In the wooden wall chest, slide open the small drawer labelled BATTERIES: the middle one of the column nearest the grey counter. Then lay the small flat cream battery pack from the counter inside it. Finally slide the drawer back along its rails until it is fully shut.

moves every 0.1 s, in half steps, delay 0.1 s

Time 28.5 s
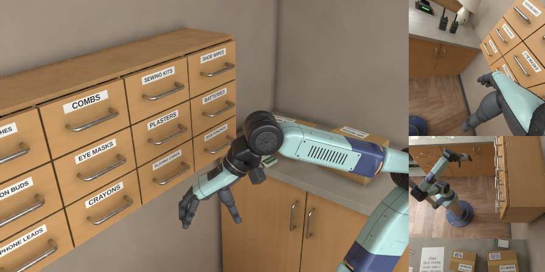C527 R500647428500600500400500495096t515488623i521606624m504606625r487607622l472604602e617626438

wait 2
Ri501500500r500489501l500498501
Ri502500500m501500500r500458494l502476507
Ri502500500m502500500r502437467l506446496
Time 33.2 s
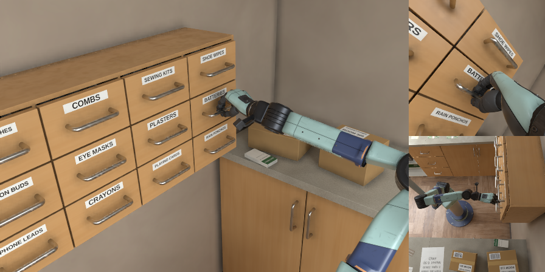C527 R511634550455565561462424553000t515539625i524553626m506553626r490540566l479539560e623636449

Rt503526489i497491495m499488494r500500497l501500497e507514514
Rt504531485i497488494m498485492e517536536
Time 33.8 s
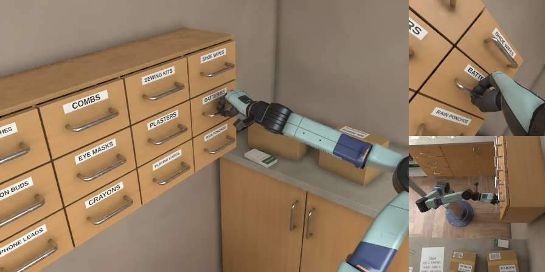C527 R511635550455566561462424553000t516543624i523551624m508550625r490540562l479540556e626643456

Rl500500498e509584573
R513494488r500501497l500501498e515570547
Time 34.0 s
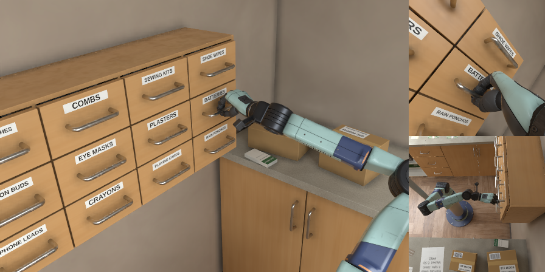C527 R511635550455566561462424553000t515543624i522551624m507550625r490540560l479540555e628649461

R532494472i499488494l500501498e529548512
R556494450r500501498l500501498e549532473
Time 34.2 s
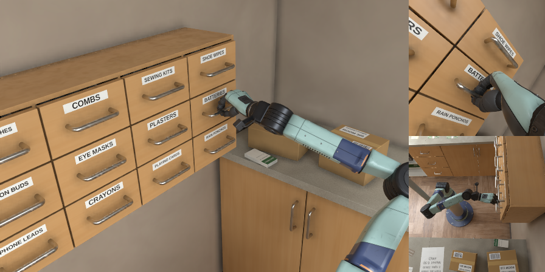C527 R511635550455565561462424553000t515543624i521551624m507550625r490540559l479540553e628655466

R573494433r500501498
R583494424i496489495l500501499
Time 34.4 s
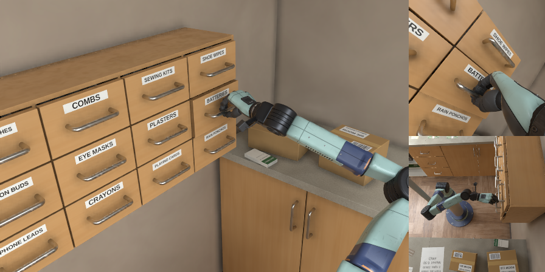C527 R514635548455565561462424553000t515543624i524550624m507550625r490541558l478541552e631658466

R589494418m498487492r500501499
R591494418r499502499e572534425
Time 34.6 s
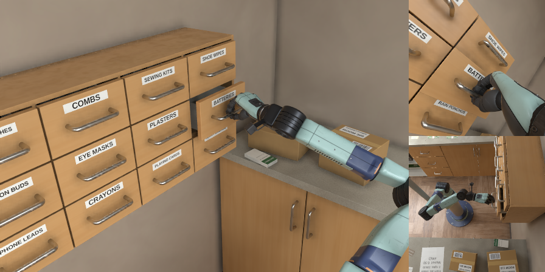C527 R520635542455565561462424553000t515543624i524550624m507550625r490541556l478541551e636660462

R590494419e568540427
R584494427e557550446
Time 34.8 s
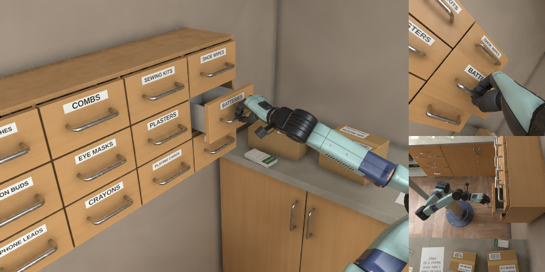C527 R527635536455565561462424553000t514544624i522551624m505550625r490542556l478542551e642662456

R572494438e544560470
R559494450e531560492
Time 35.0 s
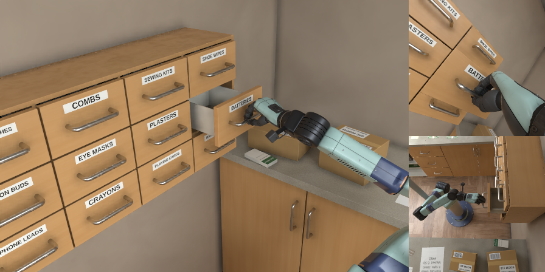C527 R533635530455565561462424553000t514544624i521551624m504550625r490543556l478542551e647666451

R545494462e521554503
R532494475e512536505
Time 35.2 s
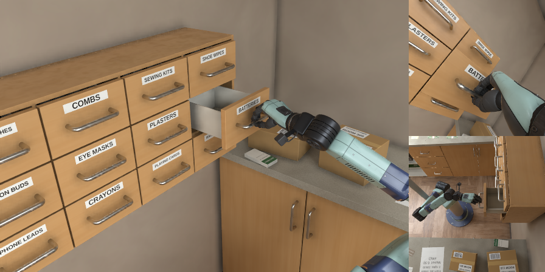C527 R538635526455565561462424553000t514544624i521551624m504550625r490543556l478542551e650671450

hold
hold
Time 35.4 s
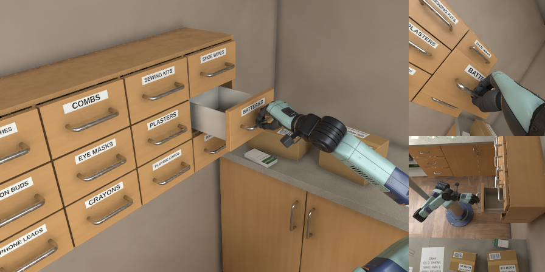C527 R540635524455565561462424553000t514544624i521551624m504550625r490543556l478542551e651675450

Rt505528486i499488494m500486491
hold
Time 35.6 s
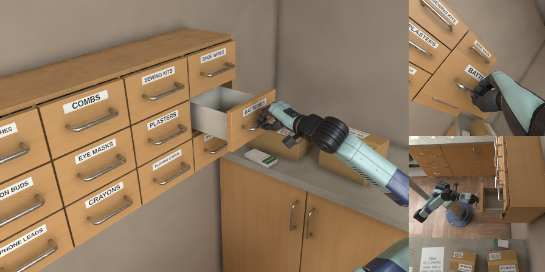C527 R541635523455565561461424553000t514544624i521551624m504550625r490543556l478542551e651676451

hold
Rt503525489i497489495m498488493
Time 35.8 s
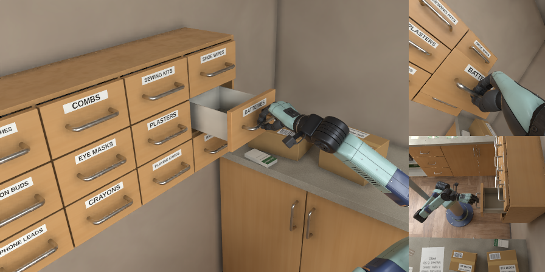C527 R541635523455566561461424553000t515544624i523551624m507550625r490543556l478542551e651676451

R504492495t501512496i498495498m499494497
Rt499500500i499500500m499500500
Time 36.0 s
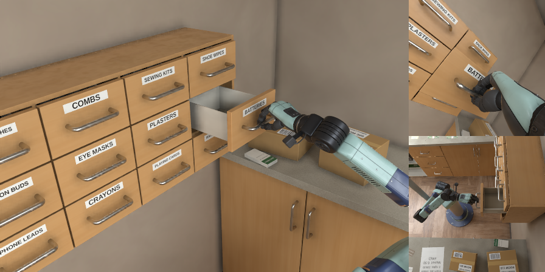C527 R541635524455566561462424553000t516544624i524551624m508550625r490543556l478542551e651676451

Rt499498500i500502500m499502500
R504494495t499496499i500504499m500504499
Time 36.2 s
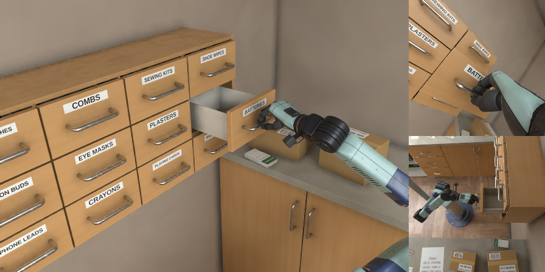C527 R541634523455566561462424553000t516542624i524552624m508551626r490543556l478542551e651676451

R505494494t499488499i502514500m500514498r500499502l500499501
R511486484t500484499i500519500m500518498r500498506l501498505e499506504
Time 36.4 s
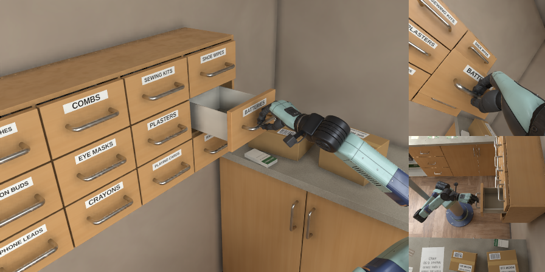C527 R542634523455565561462424553001t515539625i524554624m508555626r490543556l478542551e651676451

R521474476t500492500i500509501m499509499r500499505l500499503e500510506
R539466476495504503500t500488500i499512501m498511500r500499503l501499505e502518507
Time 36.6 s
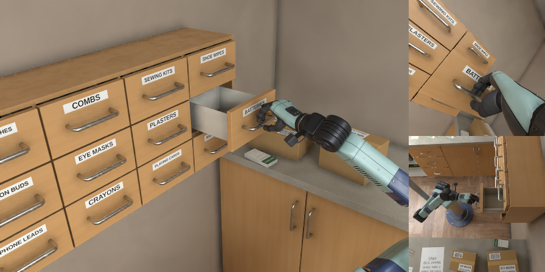C527 R542633522455565561462424553020t515531624i525565624m508565624r490542558l478541553e651676450

R559464487489508509500t500480501i499519501m499517501r501498504l501499504e506522502
R578482517483514517500t500476500i499522500m499522500e507532504
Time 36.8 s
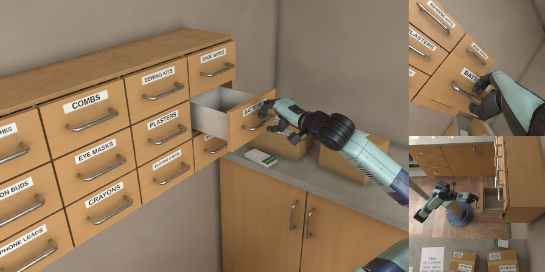C527 R544630520455565561462424553029t515526624i524570625m507570625r490541561l478540555e651677451

R585504549476520525500m500516500r500499503l501499502e510538501
R582534576471524528500i500506500l500500501e511540499
